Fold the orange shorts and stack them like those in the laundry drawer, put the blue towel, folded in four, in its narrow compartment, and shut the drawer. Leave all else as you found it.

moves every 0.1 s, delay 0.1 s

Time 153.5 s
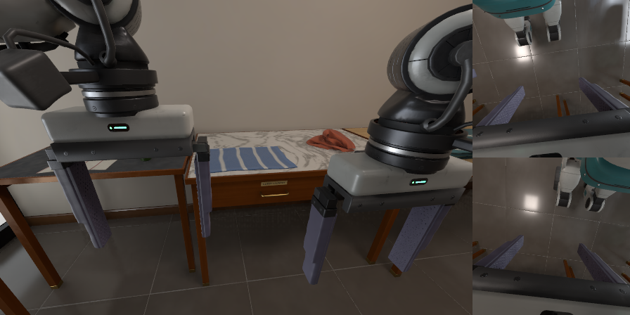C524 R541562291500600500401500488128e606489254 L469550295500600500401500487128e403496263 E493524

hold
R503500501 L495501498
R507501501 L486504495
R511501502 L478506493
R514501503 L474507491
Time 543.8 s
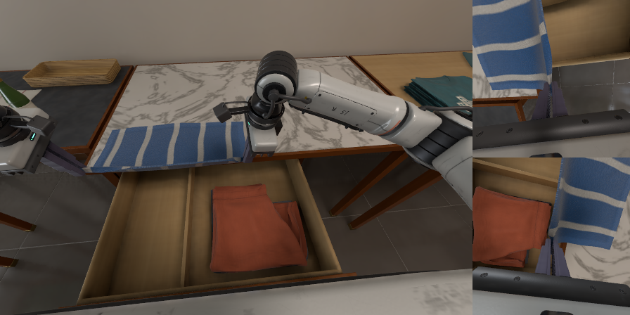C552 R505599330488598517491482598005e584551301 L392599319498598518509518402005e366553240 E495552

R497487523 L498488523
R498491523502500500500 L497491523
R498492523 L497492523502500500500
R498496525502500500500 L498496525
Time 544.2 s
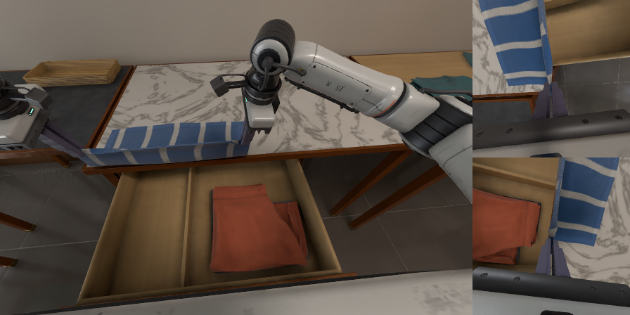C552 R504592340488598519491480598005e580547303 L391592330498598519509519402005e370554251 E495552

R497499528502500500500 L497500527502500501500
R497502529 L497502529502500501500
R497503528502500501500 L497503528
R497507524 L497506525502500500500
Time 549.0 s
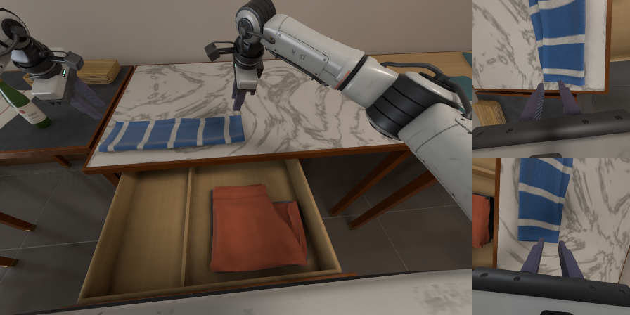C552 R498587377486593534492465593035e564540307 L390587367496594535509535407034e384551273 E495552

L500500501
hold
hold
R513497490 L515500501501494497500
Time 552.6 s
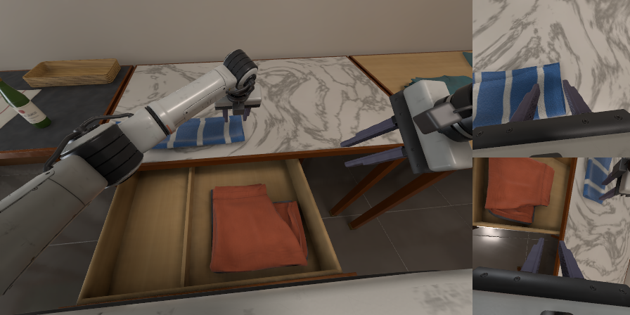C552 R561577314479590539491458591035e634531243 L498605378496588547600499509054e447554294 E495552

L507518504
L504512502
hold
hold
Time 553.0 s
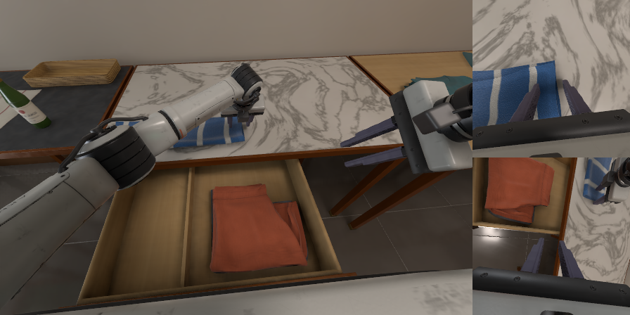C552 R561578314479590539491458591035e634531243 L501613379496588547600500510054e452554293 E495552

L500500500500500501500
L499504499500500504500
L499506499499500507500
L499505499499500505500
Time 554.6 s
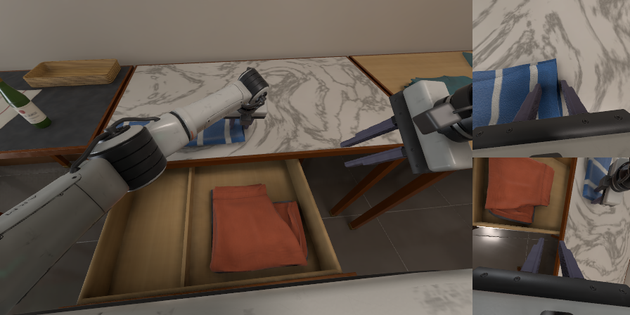C552 R561577314479590539491458590035e634531243 L500615379489588547599507509039e457553293 E495552

L501503500499500499490
L501503500499500499490
hold
hold
L501503499500500499492
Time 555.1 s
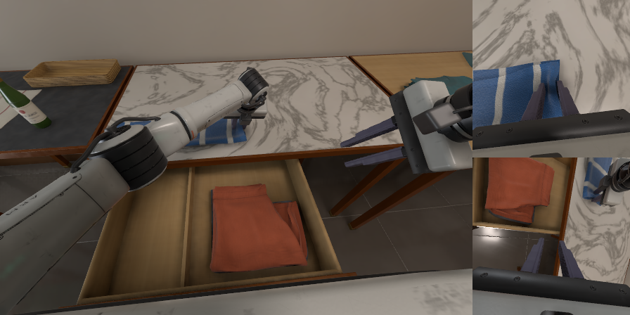C552 R561577314479590539491458590035e634531244 L500615379489588546599508510029e457552293 E495552

hold
L501503500
hold
L502504500
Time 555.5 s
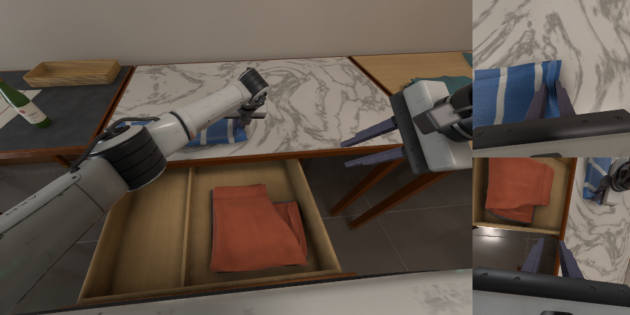C552 R561577314479590539491458590035e634531244 L500615379489588547599508510021e457553293 E495552

hold
L501503499499500499492
hold
L501504500
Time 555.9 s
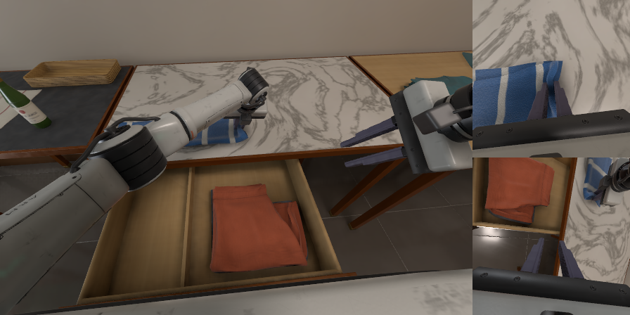C552 R561577314479590539491458590035e634531243 L500615379489588546599507510015e457553293 E495552

hold
hold
L501504500500500499493
L501504500500500499493
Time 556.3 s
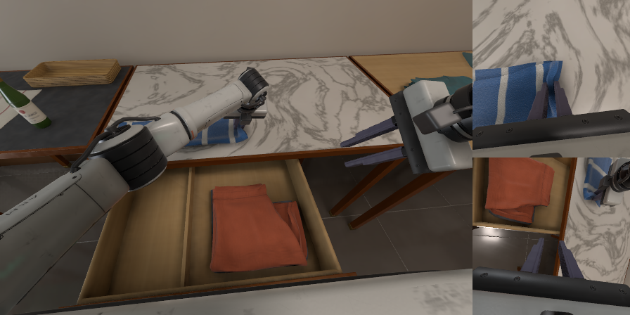C552 R561577314479590539491458590035e634531244 L500615379489588546599507510012e457552293 E495552

L501504499500500500494
L501504499499500500494
L501504500499500499494
hold
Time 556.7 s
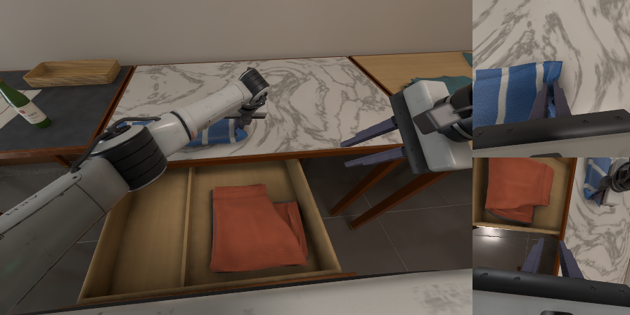C552 R561577314479590539491458590035e634531244 L500615379489588547599508510011e457553293 E495552

L500504500500500499495
L500504500500500500495
L500504499499500500495
hold
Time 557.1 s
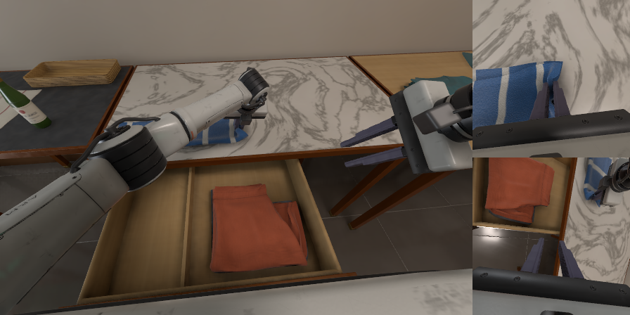C552 R561577314479590539491458590035e634531244 L500615379489588547599508510010e457553293 E495552

hold
L500495500499500498500
L500489500499500497500e489492504
L500485500500501497500
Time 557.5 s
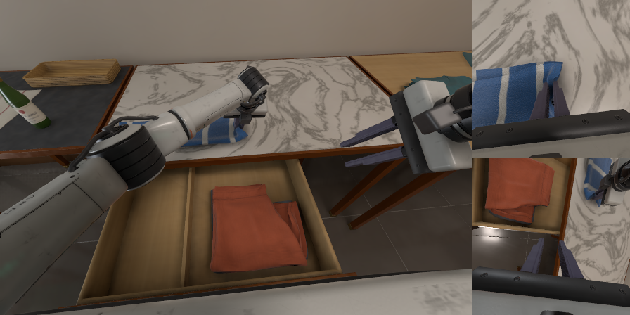C552 R561578314479590539491458591035e634531243 L500613379490588546599506510010e456552293 E495552

L499482500500501497500
L496480500500500497500
L492478500500500497500
L490477499500500497500
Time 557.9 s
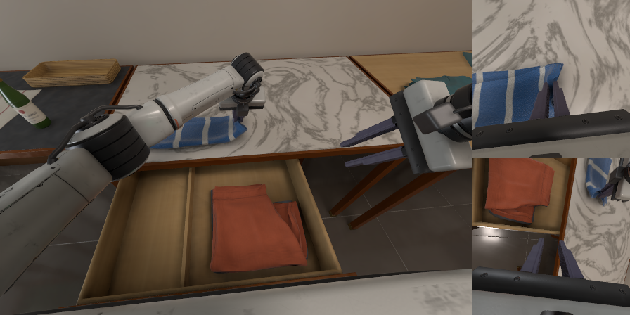C552 R561577314479590539491458591035e634531243 L499606379494588546600502509009e450549295 E495552

L490477499500500497500
L490477499500500497500
L489477499500500497500
L486477498500500497500
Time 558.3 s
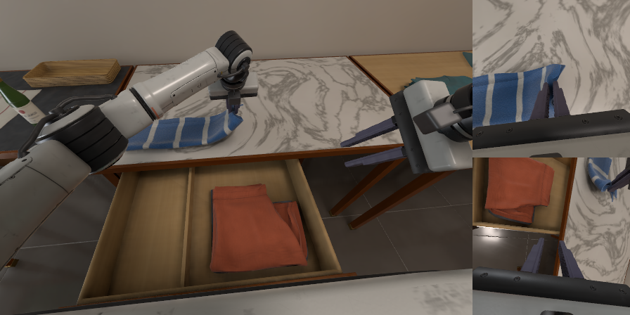C552 R561577314479590539491458590035e634531243 L494595379499588547600497509009e442547296 E495552

L482478498500500497500
L479477498500500496500
L479477498500500496500
L479478498500500496500
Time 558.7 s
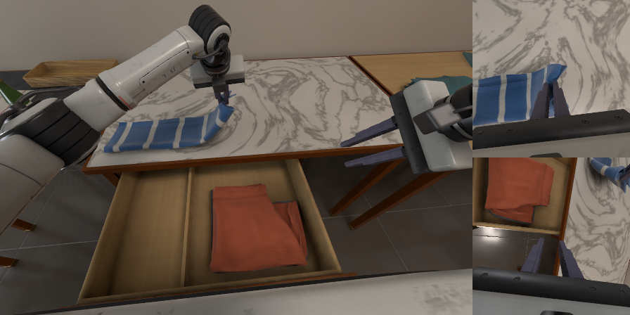C552 R561577314479590539491458591035e634531243 L486585378503588547599491509009e432544296 E495552

L479479498500500496500
L476482498500500496500
L473485497500500497500
L471487497500500497500
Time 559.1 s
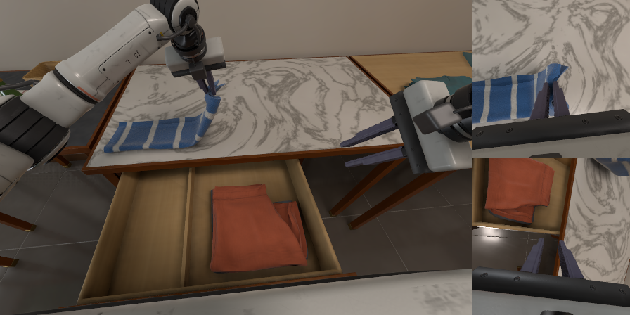C552 R561577314479590539491458591035e634531243 L476577377509588547598485509009e421542295 E495552

L471488498500500496500
L472488498500500496500
L472488497501500496500
L473493497500500496500
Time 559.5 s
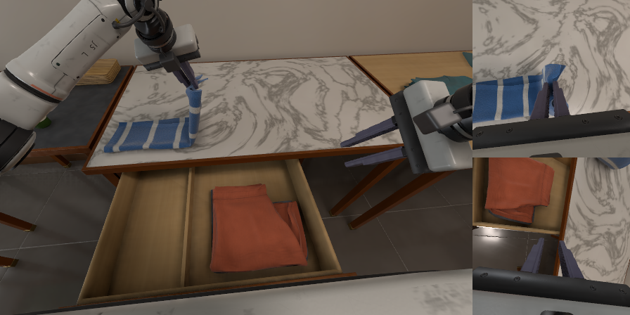C552 R561577314479590539491458591035e634531243 L464571376514587548597480509009e410542292 E495552

L473498497500500496500
L473500498500500497500
L473499498501500497500
L474499497500500496500
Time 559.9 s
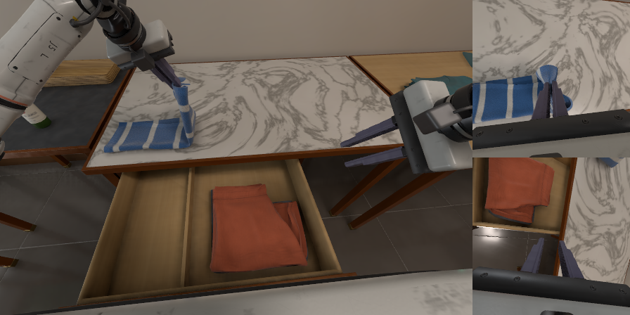C552 R561577314479590539491458591035e634531243 L452570375518586548596474509006e401544287 E495552

L476500497500500496500
L484500499500500498490
hold
L500500500
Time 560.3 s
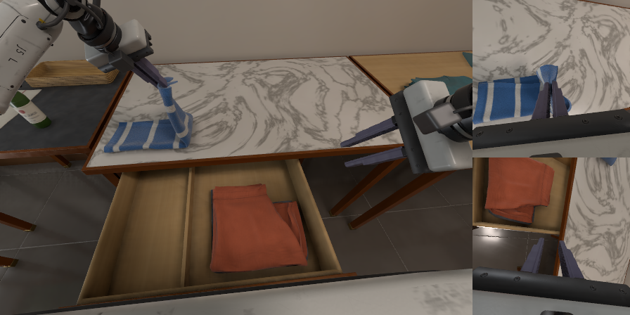C552 R561577314479590539491458591035e635531243 L444570374522585549595470509006e394545283 E495552

hold
hold
hold
hold
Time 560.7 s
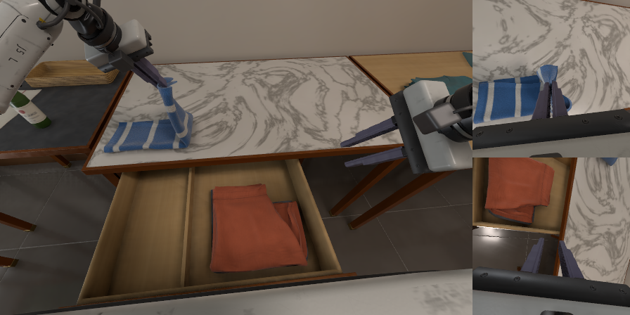C552 R561577314479590539491458591035e634531243 L444570374522585548595470509005e394545283 E495552

hold
hold
hold
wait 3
L488504498501500497500
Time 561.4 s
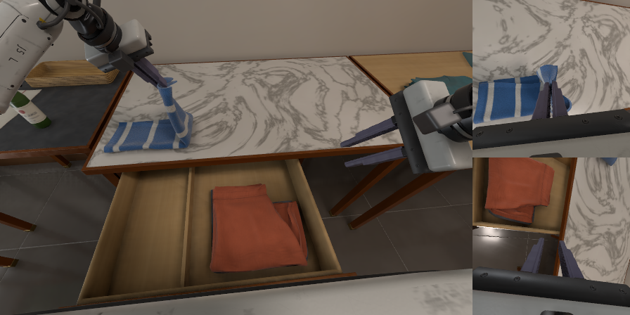C552 R561577314479590539491458591035e634531243 L444570374522585548595470509005e394545283 E495552

L475508497501500494500
L468510496501500492500
L469510497501500492500
L470510497502500493500
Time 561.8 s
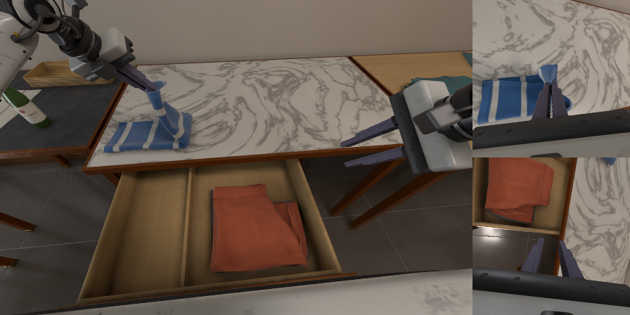C552 R561577314479590539491458590035e635531243 L433573372529582550592463509005e388548277 E495552

L470511496501500493500
L471516496501500493500
L473521497501500492500
L474523497501500492500
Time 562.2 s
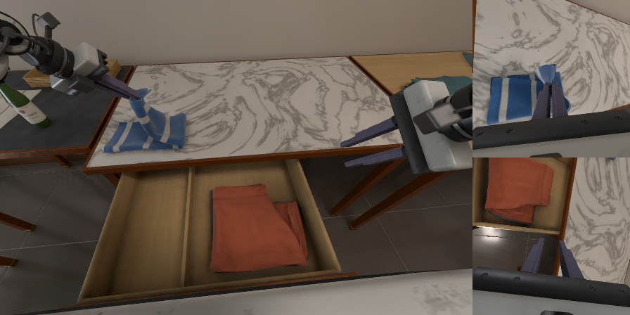C552 R561577314479590539491458590035e634531243 L421579371537578551588453508005e381552269 E495552

L473523497501500492500
L474523497501500492500
L474524496501499492500
L478523497501499493500
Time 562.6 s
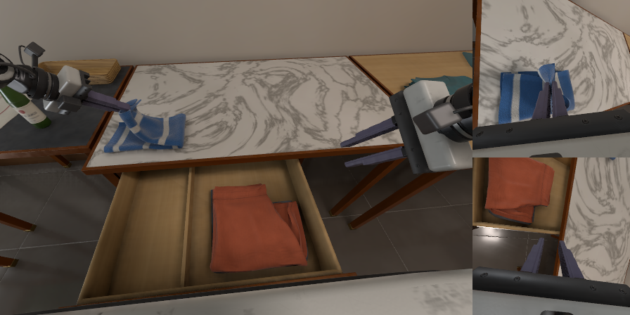C552 R561577314479590539491458590035e634531243 L409589370546572552582443507005e378557262 E495552

L482521498501500494500
L484520498500500494500
L485520497500500494500
L485520497501500494500
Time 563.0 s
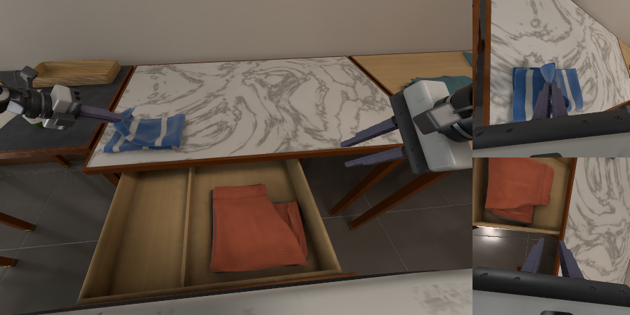C552 R561577314479590539491458591035e634531243 L401599368552567553576435507005e377561259 E495552

L486519498501500494500
L491512498500500496500
hold
L500500500
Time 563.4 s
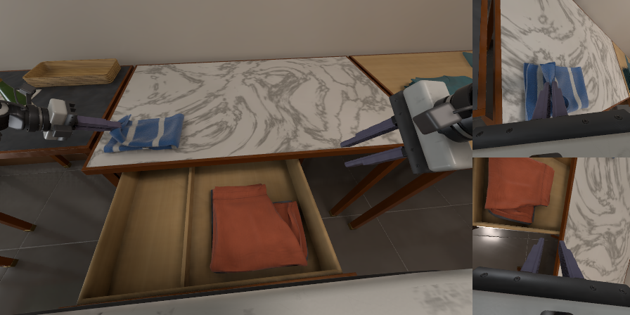C552 R561577314479590539491458591035e634531243 L396605368557563553571430506005e379564260 E495552

hold
hold
hold
L495502500500500498500
L491505500500500496500
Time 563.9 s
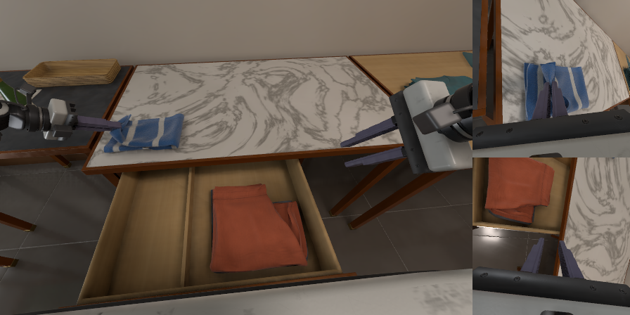C552 R561577314479590539491458591035e634531243 L396605368557563553572431506005e379564260 E495552

L489507500500500496500
L490507499500500497510
L493503499500500498506
L497500500500500499517
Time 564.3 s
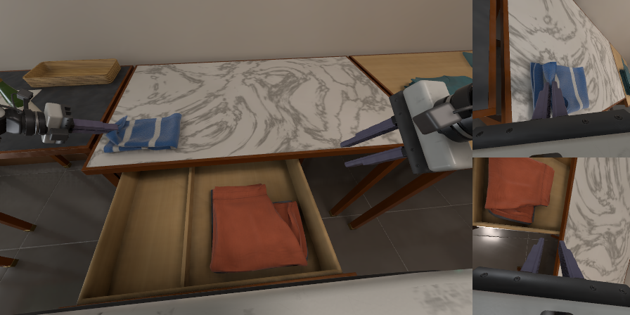C552 R561577314479590539491458591035e634531243 L392608367560561553568427506005e381563262 E495552

L498499500
L497499499500500500519
L492499499
L487498498
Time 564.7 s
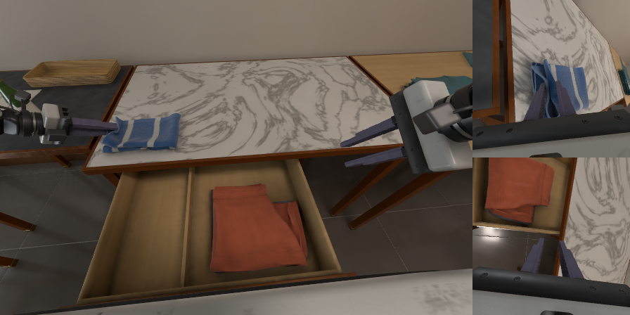C552 R561577314479590539491458591035e634531243 L391608367560560553568427506024e381563263 E495552

L486498497
L485497497500500500503
L485493497500500501500
L484490496499500502500
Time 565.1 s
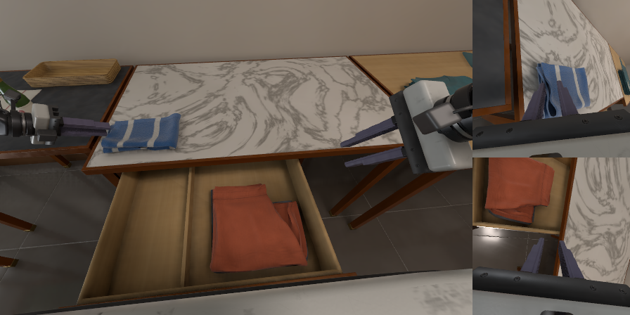C552 R561577314479590539491458590035e634531243 L385607366560560553568427506027e381560266 E495552

L483488495499500503500
L485486496500500503505
L494481496500500506500
L505474496499500509504
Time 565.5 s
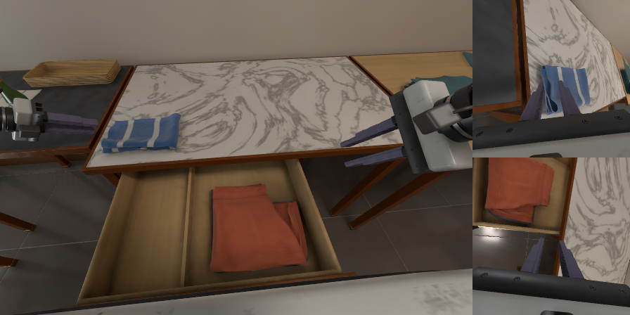C552 R561577314479590539491458591035e634531243 L378601364558562553570429507032e380555266 E495552

L513472495499500510500
L514472495499500509504
L513472495499500509500e492494490
L511473496499500509500
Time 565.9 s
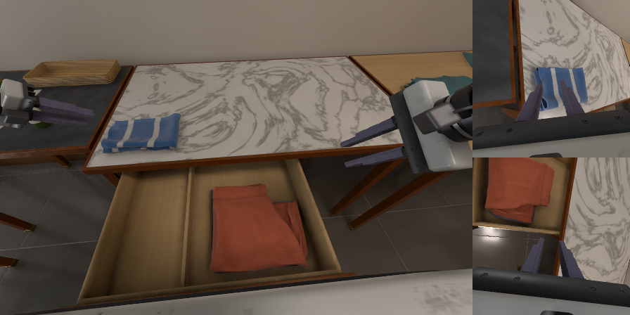C552 R561578314479590539491458591035e634531243 L382590362548571552579440508040e373554257 E495552

L507483497
hold
L500500500500500500500
hold
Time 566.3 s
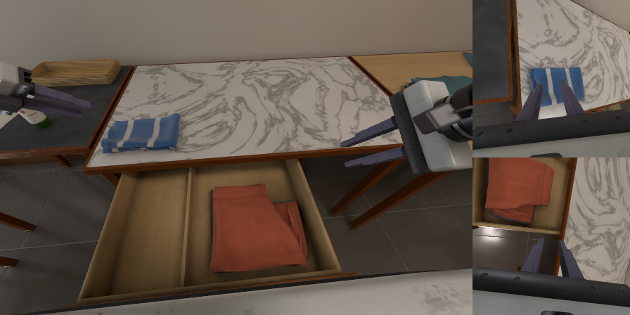C552 R561578314479590539491458591035e634531243 L384582361542575551584447509040e372552256 E495552

hold
L521502504498501505505
L542503508495502511511
L552503509494503514500
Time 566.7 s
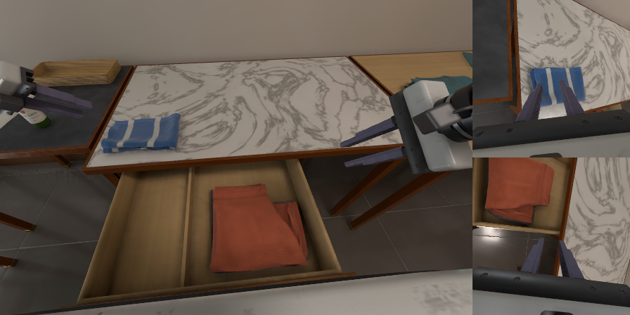C552 R561577314479590539491458590035e635531243 L388583362540577550586449509040e372552257 E495552

L550503509495502513516
L549504508495502513500
L547505508495502513500
L540509508495501512500
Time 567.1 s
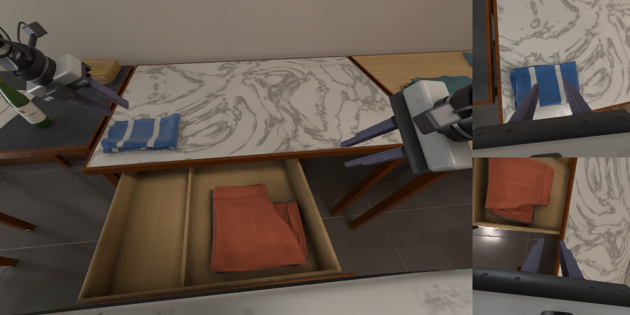C552 R561577314479590539491458591035e635531243 L410584365525587542595469509056e379550267 E495552

L531514507496501511504
L526517507497501510500
L526518506497500510500
L526517506497500510500
